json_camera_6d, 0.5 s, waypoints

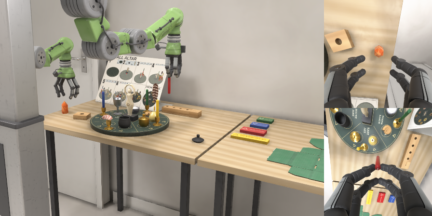R 53 -154 1750, 0 96 28, 30 -27 91, 7, tips 18 -11 146, 18 11 146, -18 6 144, -18 -5 144. L -496 -68 1984, -1 96 26, -89 -13 43, 60, tips 19 38 147, 18 -38 147, -18 -38 147, -18 38 147. Base. Camera 563, 1 -96 -27
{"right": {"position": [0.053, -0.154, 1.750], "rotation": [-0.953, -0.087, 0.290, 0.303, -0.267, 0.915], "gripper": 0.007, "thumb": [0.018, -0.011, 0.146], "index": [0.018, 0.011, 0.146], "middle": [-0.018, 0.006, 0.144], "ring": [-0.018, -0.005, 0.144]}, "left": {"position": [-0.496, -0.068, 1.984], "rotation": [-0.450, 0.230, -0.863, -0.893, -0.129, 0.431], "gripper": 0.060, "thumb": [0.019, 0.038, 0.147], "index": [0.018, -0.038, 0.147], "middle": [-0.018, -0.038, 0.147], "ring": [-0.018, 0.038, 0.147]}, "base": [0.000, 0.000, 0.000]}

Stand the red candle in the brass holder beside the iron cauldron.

{"right": {"position": [-0.046, -0.134, 1.668], "rotation": [-1.000, -0.019, 0.023, 0.027, -0.268, 0.963], "gripper": 0.000, "thumb": [0.018, 0.006, 0.138], "index": [0.018, -0.013, 0.133], "middle": [-0.018, -0.013, 0.134], "ring": [-0.018, 0.014, 0.134]}, "left": {"position": [-0.496, -0.069, 1.984], "rotation": [-0.450, 0.230, -0.863, -0.893, -0.130, 0.431], "gripper": 0.060, "thumb": [0.019, 0.038, 0.147], "index": [0.018, -0.038, 0.147], "middle": [-0.018, -0.038, 0.147], "ring": [-0.018, 0.038, 0.147]}, "base": [0.000, 0.000, 0.000]}
